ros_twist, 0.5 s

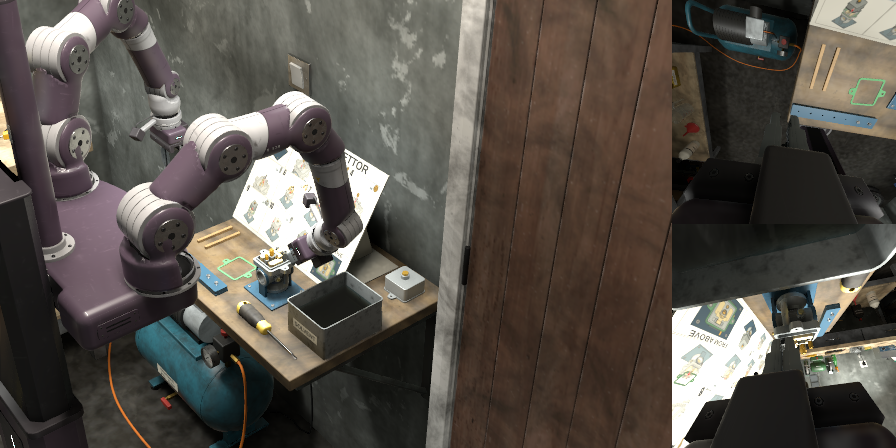R 445 -54 119, 1 71 -71, -100 1 -1, 5. L 380 342 179, 1 0 -100, -1 -100 0, 12. Base. Camera -500 -1341 1255, 53 64 -55, 77 -63 0

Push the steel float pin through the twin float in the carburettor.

right_twist: {linear: {x: 0.001, y: 0.021, z: -0.003}, angular: {x: 0.00, y: 0.00, z: 0.00}}
right_gripper: {position: 0.000}
left_twist: {linear: {x: 0.000, y: 0.000, z: 0.000}, angular: {x: 0.00, y: 0.00, z: 0.00}}
left_gripper: {position: 0.012}
cmd_vel: {linear: {x: 0.000, y: 0.000}, angular: {z: 0.000}}
